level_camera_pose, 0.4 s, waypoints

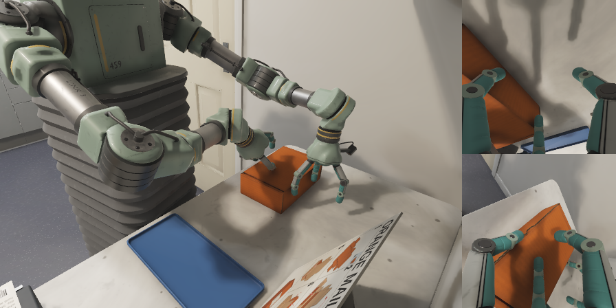R 105 436 759, 47 69 54, 88 -35 -32, 56, tips 0 -37 147, 32 18 146, -30 17 146. L 237 477 643, -9 99 -10, 74 0 -67, 119, tips 0 68 146, 58 -35 147, -58 -34 147. Base. Camera 538, -1 49 87, 100 1 0
R526609440547569554588465468056t500500500i500500500m500500500 L559619411491599490574500433119t500500500i500500500m500500500 B500500500

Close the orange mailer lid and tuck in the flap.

R527610439545569557589469466058t500500499i500501500m496498501 L559619411491599490574500433120t500501500i500501500
